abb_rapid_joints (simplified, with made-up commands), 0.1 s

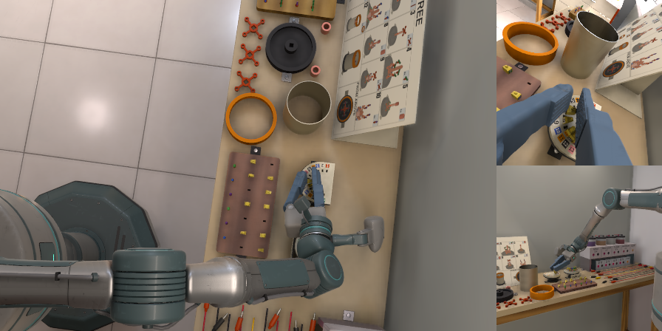R joints -7 77 61 67 64 36, 696 291 86, -7 82 -56, 97 19 16, 11. Torso joints 380. Base. Camera 559 135 1301, 0 13 -99, 99 13 1
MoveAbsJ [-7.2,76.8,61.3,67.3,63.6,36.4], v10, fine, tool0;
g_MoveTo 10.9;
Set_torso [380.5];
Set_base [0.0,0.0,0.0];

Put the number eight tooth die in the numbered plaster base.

MoveAbsJ [-7.4,76.6,62.9,68.8,61.5,35.1], v80, fine, tool0;
g_MoveTo 8.3;
Set_base [0.0,-0.2,0.0];
